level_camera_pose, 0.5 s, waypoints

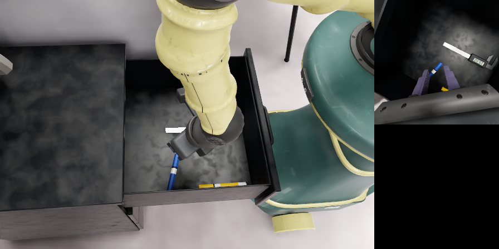R 19 661 268, -28 94 21, 72 7 69, 36. Camera 803, 4 90 43, 100 -5 0
R505665317472594521572507569036

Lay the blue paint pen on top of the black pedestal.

R503675313488599497595512528036
